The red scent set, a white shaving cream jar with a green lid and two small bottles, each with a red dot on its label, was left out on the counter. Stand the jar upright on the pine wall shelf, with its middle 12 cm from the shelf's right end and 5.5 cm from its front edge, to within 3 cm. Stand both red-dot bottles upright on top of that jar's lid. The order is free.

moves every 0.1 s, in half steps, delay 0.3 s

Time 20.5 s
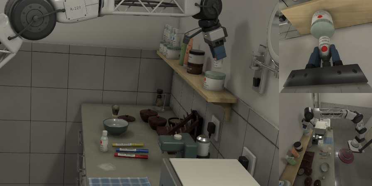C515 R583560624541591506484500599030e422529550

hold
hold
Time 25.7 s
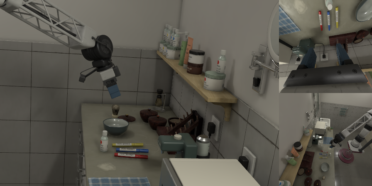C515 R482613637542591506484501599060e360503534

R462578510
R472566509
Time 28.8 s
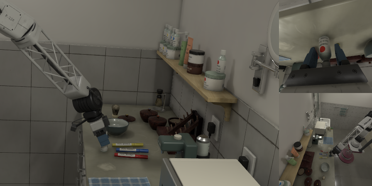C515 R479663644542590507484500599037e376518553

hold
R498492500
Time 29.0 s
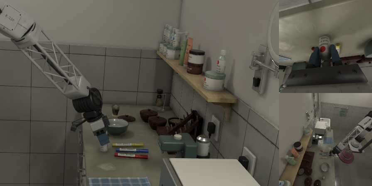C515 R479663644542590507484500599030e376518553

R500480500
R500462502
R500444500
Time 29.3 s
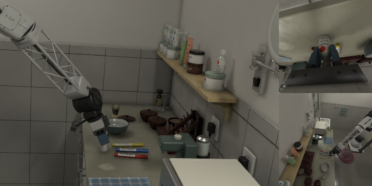C515 R479663644542590507484500599030e376517553

R502424500
R506410499
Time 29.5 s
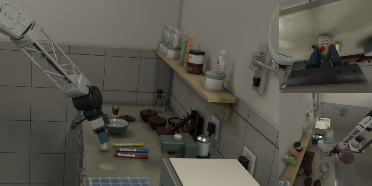C515 R479659644542590507484500599030e374516551

R513400496
R519396493
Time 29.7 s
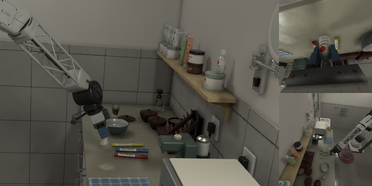C515 R479654644542590507484500599030e373515550

R528398491
R539400486
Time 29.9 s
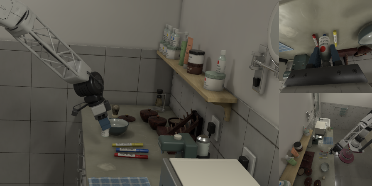C515 R480641643542590507484499599030e369510545

R547404484
R554408483
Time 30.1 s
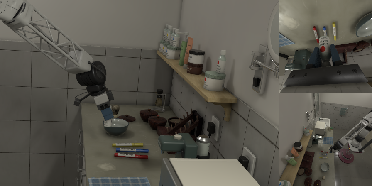C515 R483630642542590507484499599030e367508542

R560416480
R565418477
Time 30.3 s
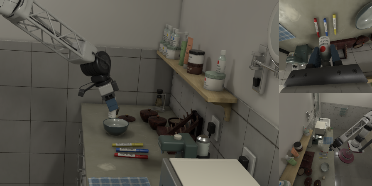C515 R488619641542591507484499599030e366506539

R567420475498500500500
R567418475
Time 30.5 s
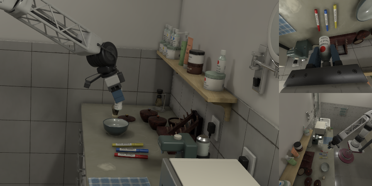C515 R494610639542591507484499599030e367505537

R567418477
R567420477
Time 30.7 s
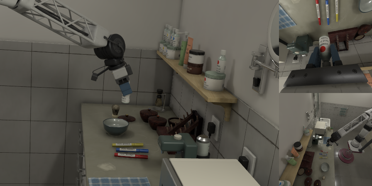C515 R501602636542591507484500599030e368504536

R567420477
R567420477
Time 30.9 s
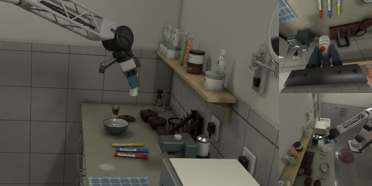C515 R508593633542591507484500599030e370504536

R571424478
R573424478
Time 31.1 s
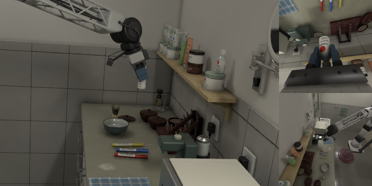C515 R514586631542591507484500599030e372504536

R577430479
R581432479
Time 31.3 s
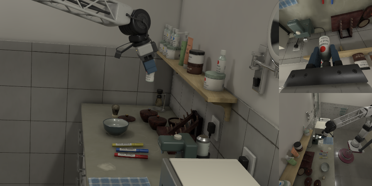C515 R523576628542591507484500599030e376504536

R587444481
R594452484
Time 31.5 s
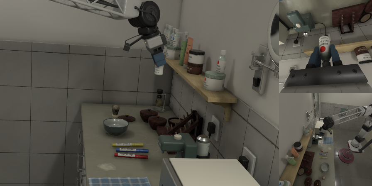C515 R531568626542591507484500599030e381505537

R597470490
R599486493
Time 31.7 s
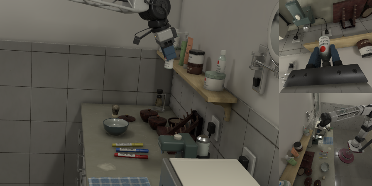C515 R540561624542591507484500599030e387507538

R592500498
R581506500
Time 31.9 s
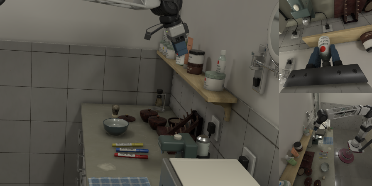C515 R551557623541591507484500599030e395511541

R567510501
R553516501
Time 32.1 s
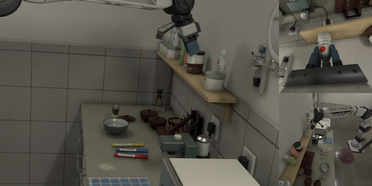C515 R561557622541591507484500599030e404516543

R538514503
R526514502
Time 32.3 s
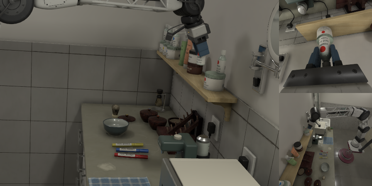C515 R568559622542591507484500599030e410520545

R514510500
hold
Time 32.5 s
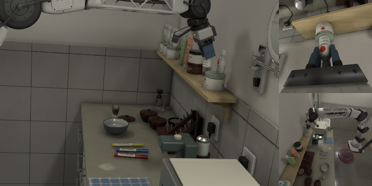C515 R573560623542591507484500599030e414522547

hold
hold
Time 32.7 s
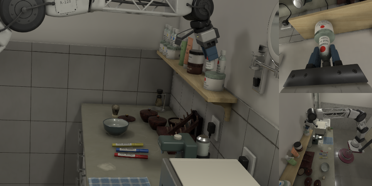C515 R575561623542591507484500599030e415524547

hold
R502504500
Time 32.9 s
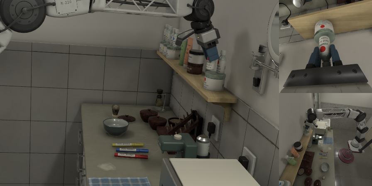C515 R575561623542591507484500599030e415524547

R504508501
R504510501
R502508500
R502508500
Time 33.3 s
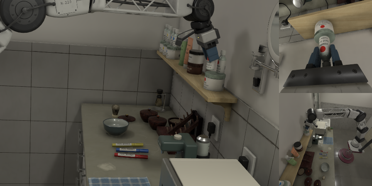C515 R575562623542591507484500599030e416524547

R502510500
R502510500
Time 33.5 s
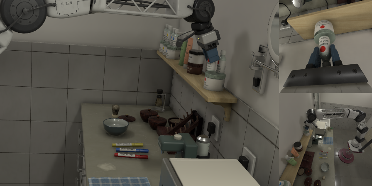C515 R575563623542591507484500599030e416524547

R500508500
R500500500
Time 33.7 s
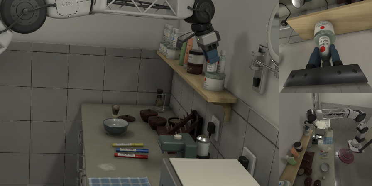C515 R576564623542591507484500599030e416524547

hold
hold
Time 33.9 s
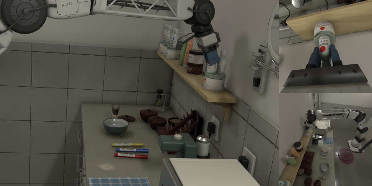C515 R576565623542591507484500599030e416524547

hold
hold
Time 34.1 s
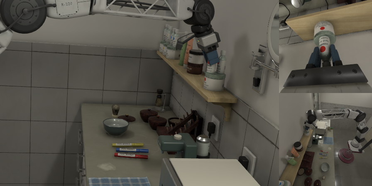C515 R576565623542591507484500599030e416524547

hold
R500500500500500500540
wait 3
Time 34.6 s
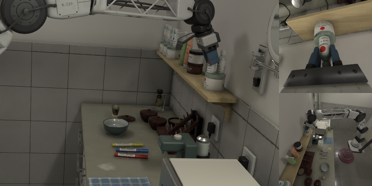C515 R576565623542591507484500599030e416524547

hold
hold
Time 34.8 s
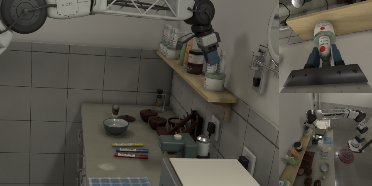C515 R576565623542591507484500599051e416524547

hold
hold
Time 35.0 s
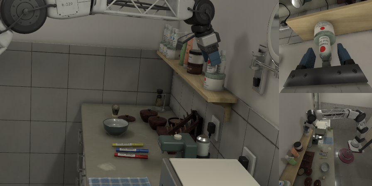C515 R576565623542591507484500599070e416524547

R484494497
R465488494
R445478490
R431478488
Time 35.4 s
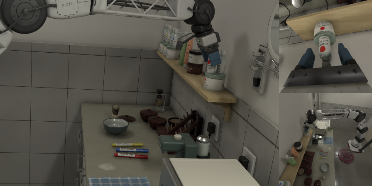C515 R575565623542591507484500599070e415524547

R421474486
R419474486
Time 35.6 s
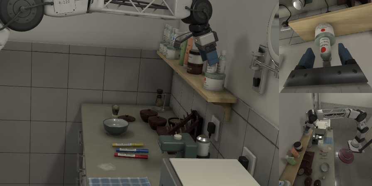C515 R571563622542590507484500599070e410520545

R427474489
R441480492
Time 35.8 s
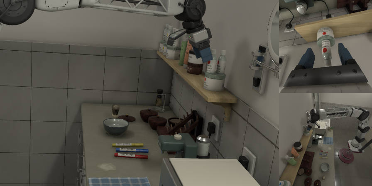C515 R563560621542590507484500599070e402515542

R457486492
R469490493
